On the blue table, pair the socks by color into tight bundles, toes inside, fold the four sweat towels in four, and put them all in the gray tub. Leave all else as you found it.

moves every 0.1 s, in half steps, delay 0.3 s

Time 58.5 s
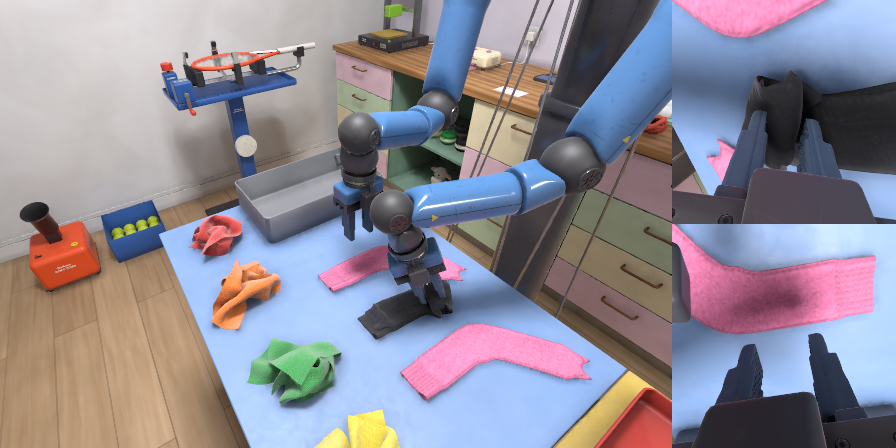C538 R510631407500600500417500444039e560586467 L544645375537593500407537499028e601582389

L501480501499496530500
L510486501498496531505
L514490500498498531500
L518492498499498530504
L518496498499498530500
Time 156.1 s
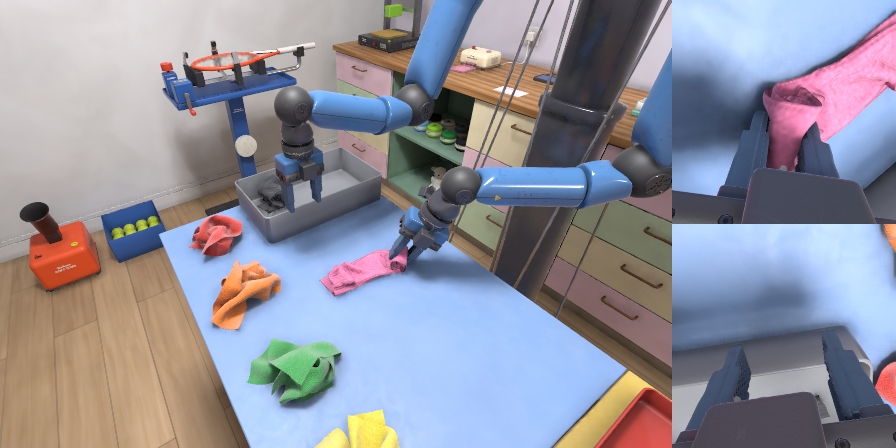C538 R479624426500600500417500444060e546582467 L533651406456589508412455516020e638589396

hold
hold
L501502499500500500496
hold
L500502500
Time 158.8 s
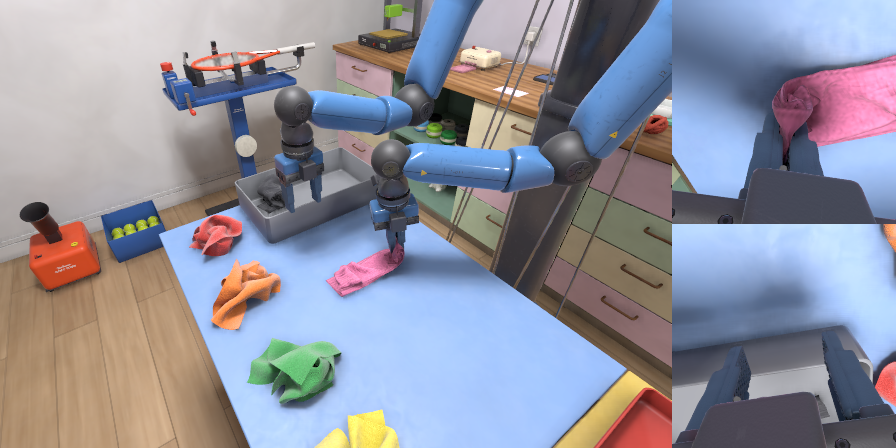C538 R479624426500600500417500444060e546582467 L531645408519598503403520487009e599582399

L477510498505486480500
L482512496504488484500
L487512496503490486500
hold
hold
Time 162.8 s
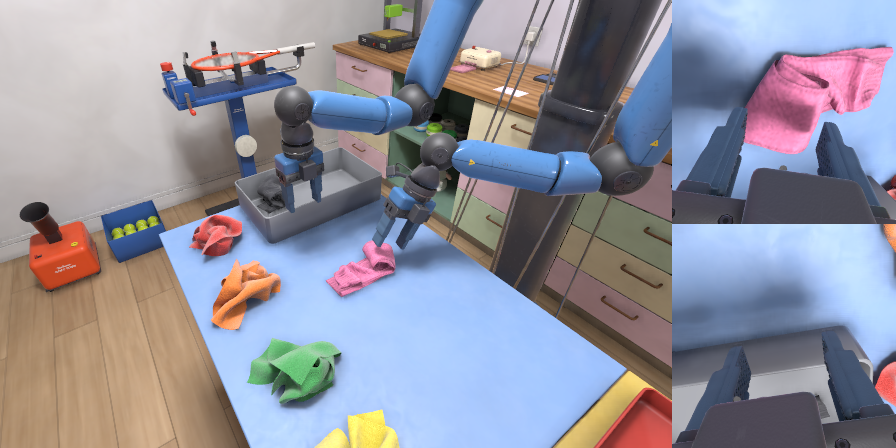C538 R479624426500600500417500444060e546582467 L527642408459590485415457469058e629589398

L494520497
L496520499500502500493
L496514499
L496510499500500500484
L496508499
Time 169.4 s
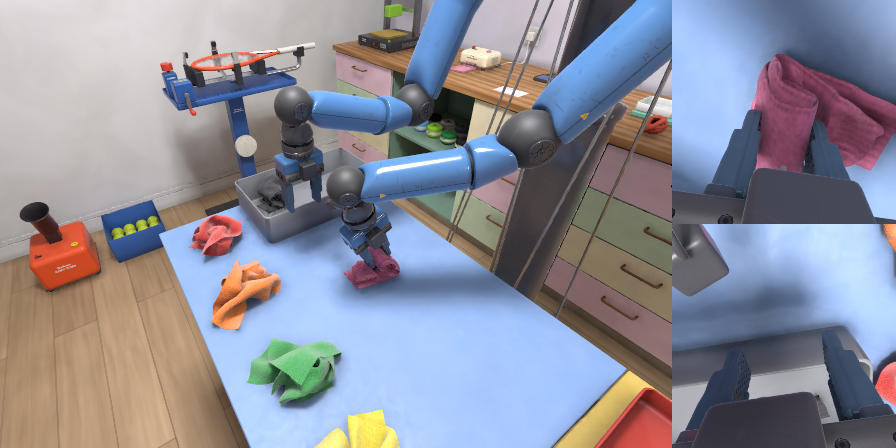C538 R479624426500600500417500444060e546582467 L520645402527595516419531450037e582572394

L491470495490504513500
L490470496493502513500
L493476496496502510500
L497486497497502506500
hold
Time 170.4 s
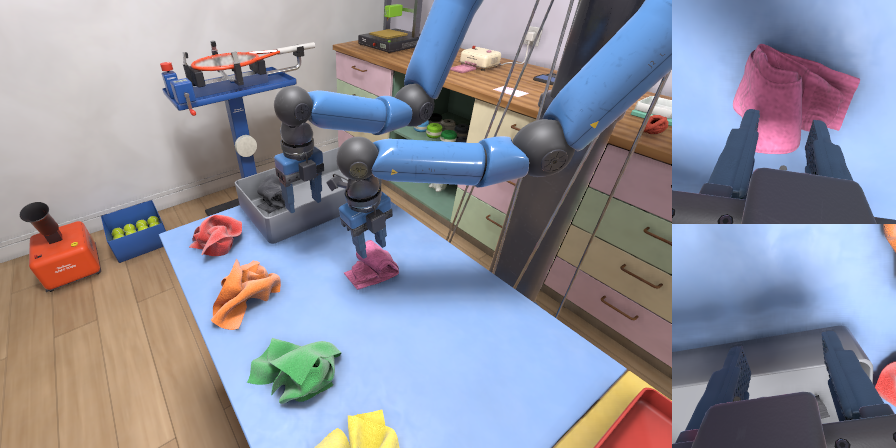C538 R479624426500600500417500444060e546582467 L517637400514599508414516451040e589576396

R507500498500500500505 L514488474497514506500
R510500498 L521484467497520509500
R511500500500500500505 L523484461497522509500
R513502498 L525482457496524510500
R513502498500498500503 L526482456496526510500
R513502498 L526484456496528510500
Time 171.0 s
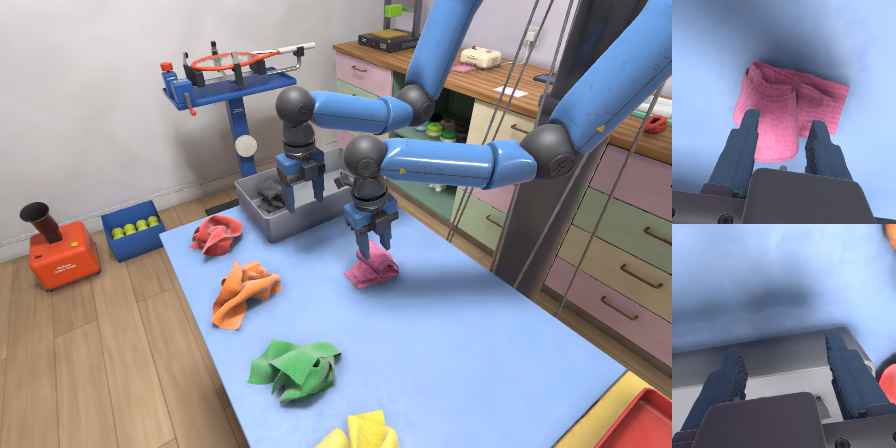C538 R481624426500600500417500444067e547583467 L521633393509600504408510463040e595580394

R516502498500500500504 L525484454495528509500
R521504495 L525488454494526506500
R528504491500500500504 L526490456494526503500
R535506487 L526490456493528502500
R541506484500500500504 L526492453492528500500
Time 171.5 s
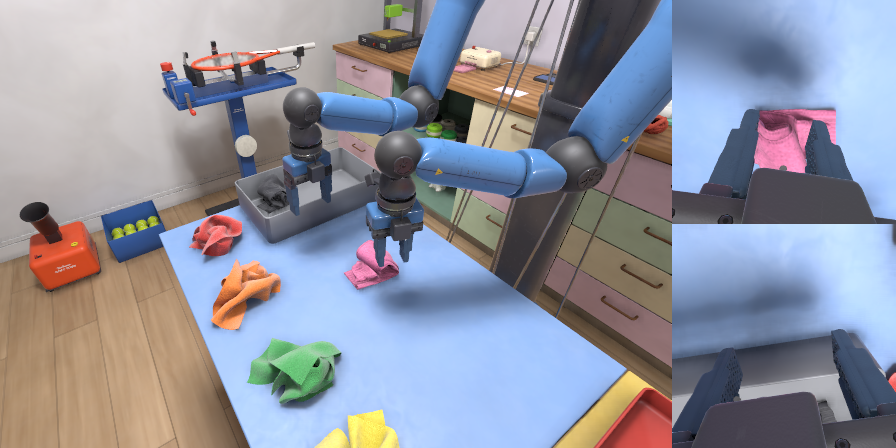C538 R485625425500600500417500444074e550584468 L527629381501600499401501485040e606584392

R546508481 L527492451492528500500
R548508479499500499505 L527492451492530500500
R548510479 L526494453492530500500
R546508478500500500503 L525494454492528500500
R542510479 L525494457492528500500
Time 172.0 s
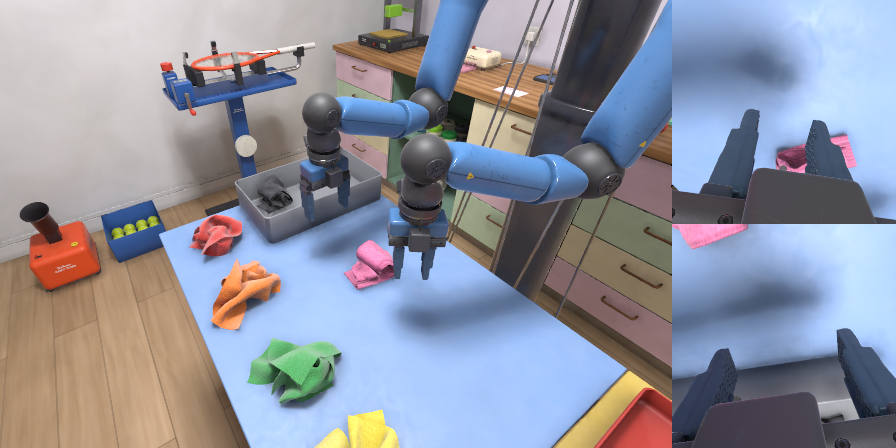C538 R497627420500600500417500444087e557586470 L535627367498600492401499516040e612586390

R536510480 L522494457493528502500
R534510480499500501500 L519494457492528503500
R531510480497500503500 L518494459493530504500
R529512481496500504500 L518494459494530503500
R529514481494500506500 L518494456494530503500
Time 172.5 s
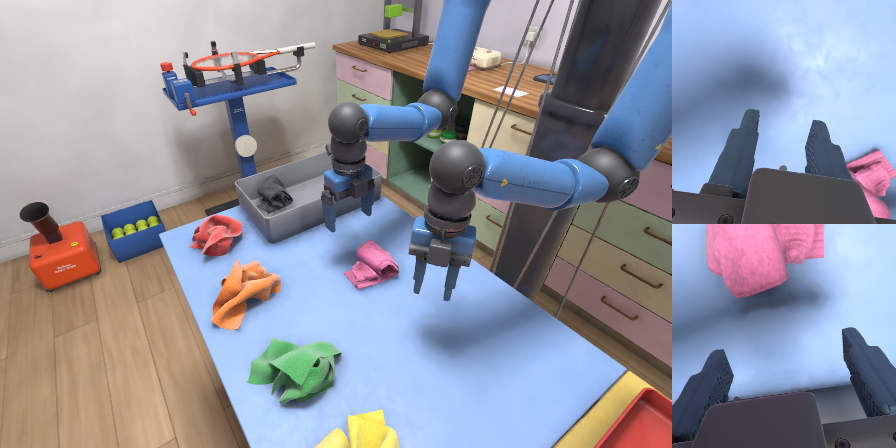C538 R508630414499600500417499444090e562587471 L542625355493599486409500542040e618587390

R528514480494500506500 L516494457493530504500
R525512480495500509503 L515496462493528504500
R524512484495500509500 L513496463494526503500
R522510485494500506504 L512496467496522504500
R518508487496500504500 L509496473497518503500
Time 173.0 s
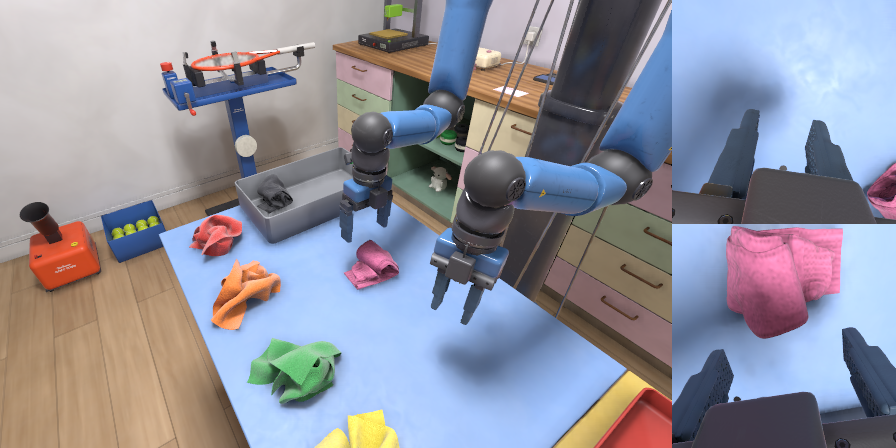C538 R516634409493600496417492444090e567588474 L546624343485597484425500566040e623588389

R513506490496500504500 L507496479496516501500
R507504496 L504498487
hold
R500500500 L500498500500500500500
hold
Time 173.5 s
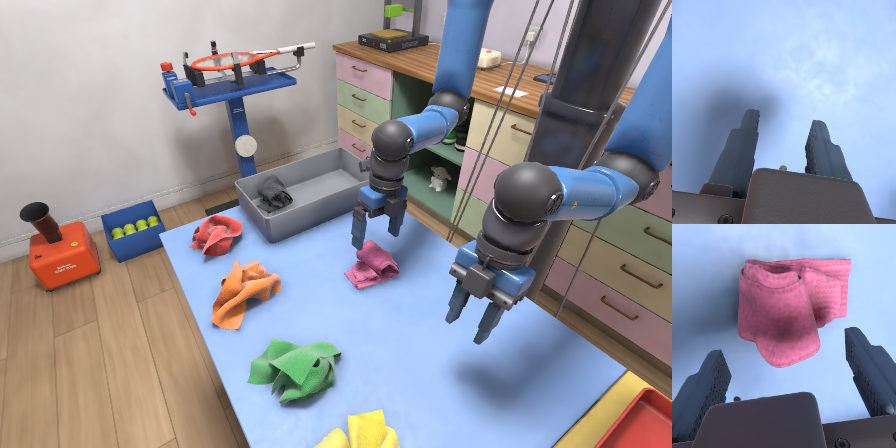C538 R520636406489599492418486445094e570589477 L549623336480597483437501578040e625588388

R500500500500500503500
R504508496496502507500
R510518490490502516496
R511524486488504521500
R512526484486504523494 L501500501
R511528488488502519500
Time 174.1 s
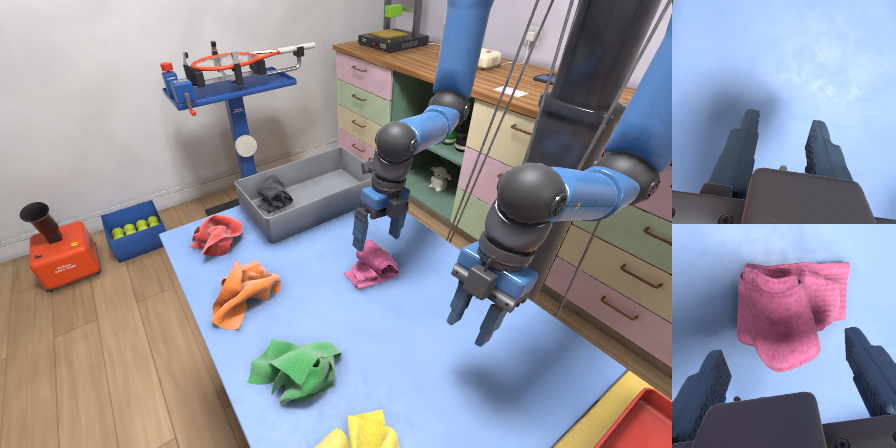C538 R521638405482598489418479446094e572589480 L549623336480597483437501578040e624588388

R507526493492502511500
R500524494494502506500
R497522497499500501495
R497516497
R497510497500500500491
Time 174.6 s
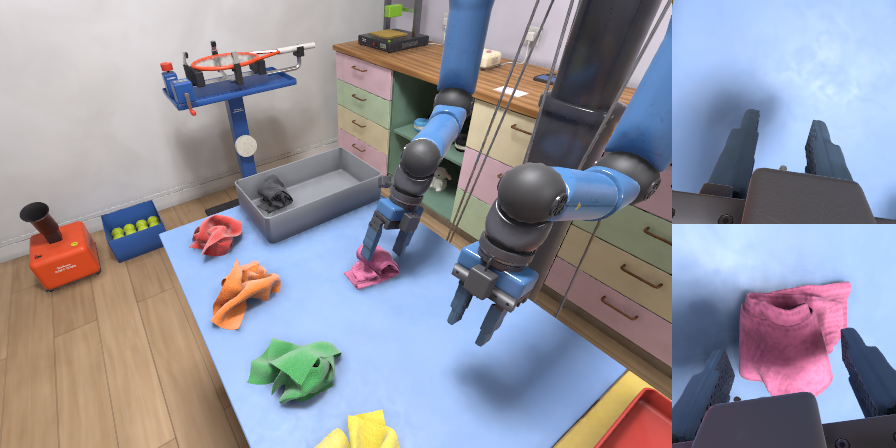C538 R523646402468593481421462451088e576589486 L549623336480597483437501578040e625588388

R496508499
R496504499500500500490
R497504497
R497504497500500500490
R494502497
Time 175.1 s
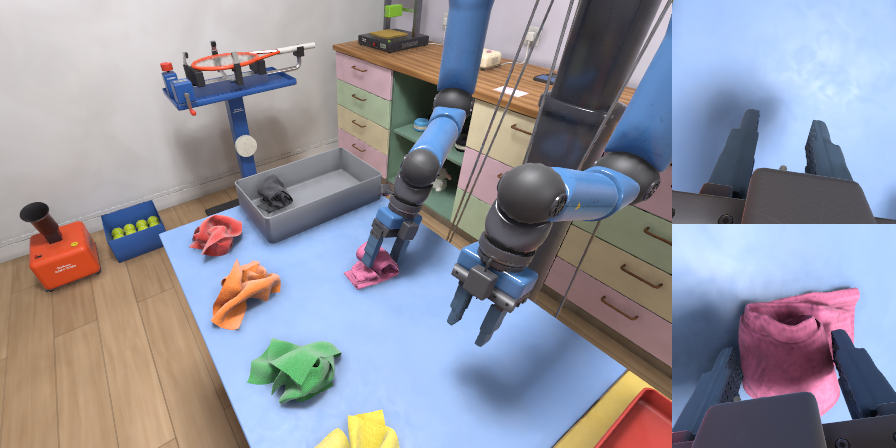C538 R522649401468593481421463451064e575589484 L549623336480597483437501578040e625588388

R494502497500500500490
R497502497
R497502497500500500490
R494504497
R494506497500500500490
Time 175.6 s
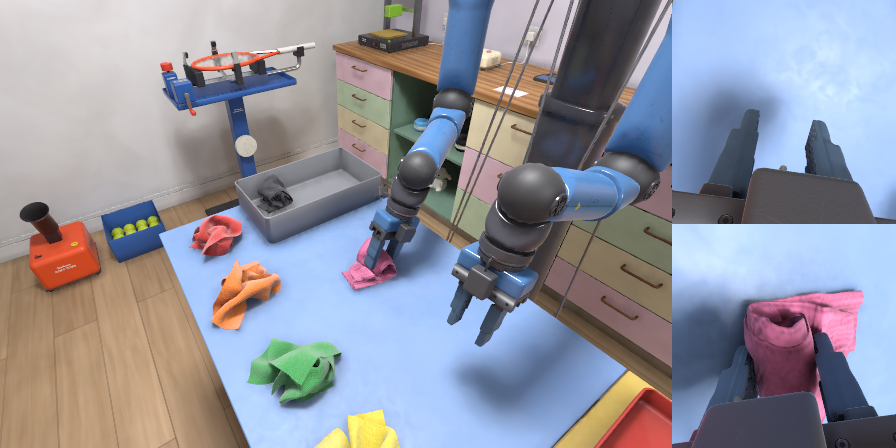C538 R521650400468593481421463451044e574589483 L549623336480597483437501578040e625588388

R497506497
R497504497500500500490
R496504499
R497504500
hold
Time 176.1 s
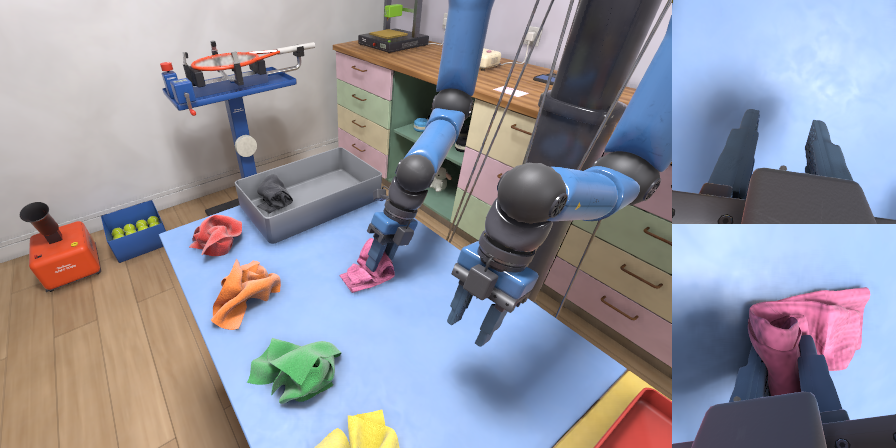C538 R520651399468593481421463451017e574589482 L549623336480597483437501578040e625588388

R500502500500500500493
hold
R499504501
R499504501500500500492
R500502500
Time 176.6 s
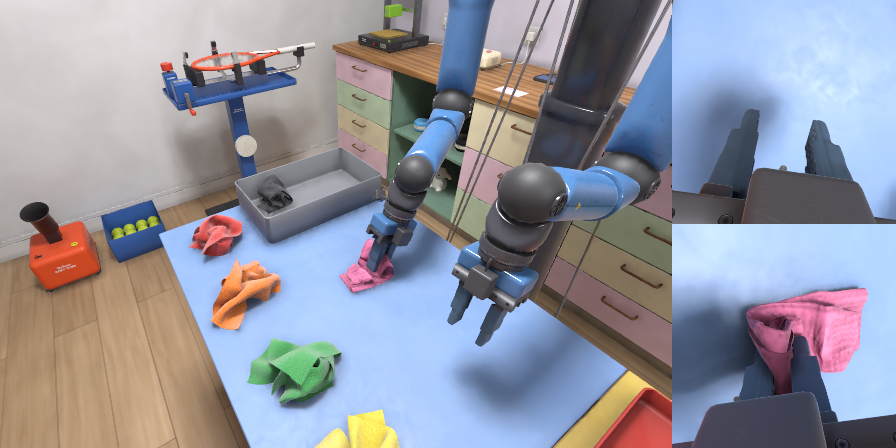C538 R520651399468593481421462451015e574589482 L549623336480597483437501578040e625588388

R500502500
hold
hold
R500486503500500497500
R499468507501500496500
R496454507501500496500
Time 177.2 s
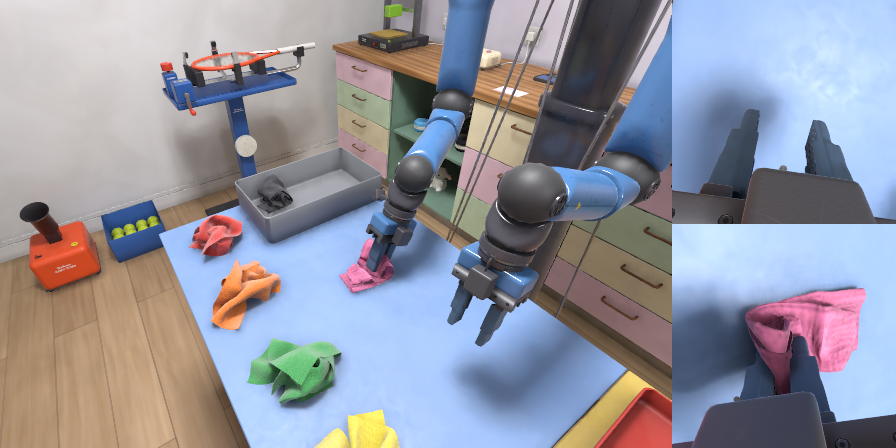C538 R519651399467593480422462451014e574589482 L549623336480597483437501578040e625588388

R497446509501500496500
R496442510503500497500
R490440513
R478434523501498499500
R465430533
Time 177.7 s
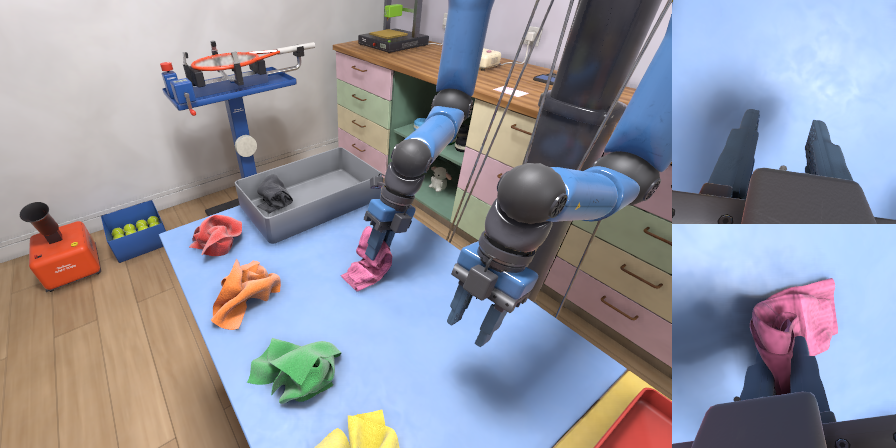C538 R519640401471594481420466450014e574589482 L549623336480597483437500578040e625588388

R454428542
R447430549
R442442552
R439456555
R437476556500498500500
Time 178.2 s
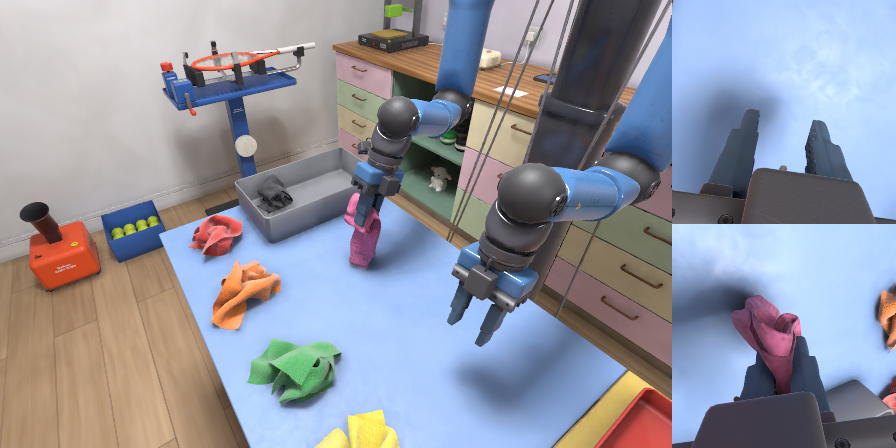C538 R510621410472594482421467449014e572589481 L549623336480597483437500578040e625588388

R435492556
R428498561
R422500564503500500500
R419500564
R422500561503500497500
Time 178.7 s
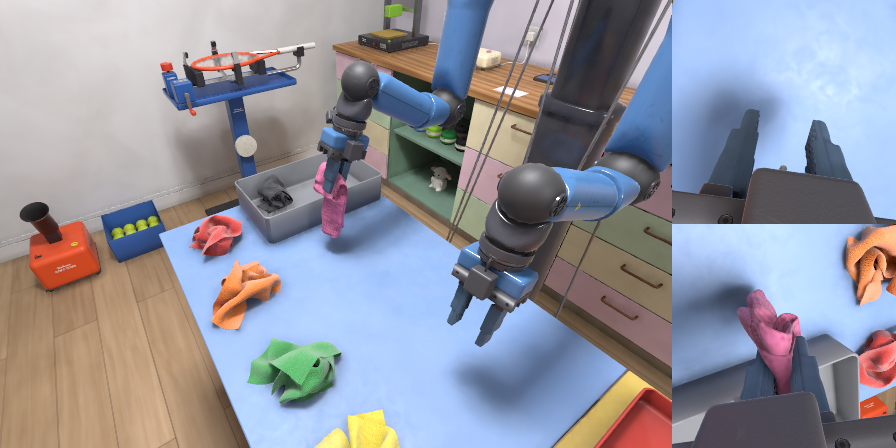C538 R490613427473594481421467449014e567589479 L549623336480597483437500578040e625588388

R429500554
R439502544501498499500
R454510531504498499500
R466522518504500499500
R473546510503500497500
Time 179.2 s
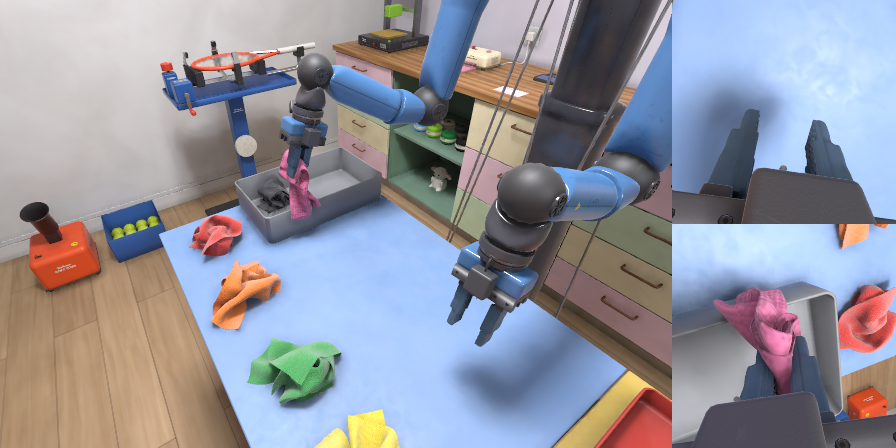C538 R469613443475595482421469447014e554586478 L549623336480597483437500578040e625588388

R478566509503500494500
R485572507504500493500
R490566504506500494500
R503550506504500496500
R514536508504500496500
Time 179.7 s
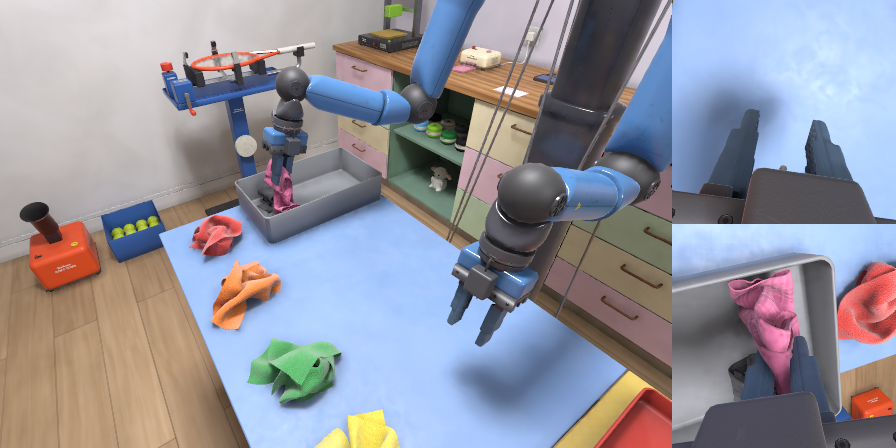C538 R462625446479597485420474446014e549585477 L549623336480597483437500578040e625588388

R523530514506500494500
R527526518504500493500
R527524518505500491500
R526524516508500489500
R523522517510500484500
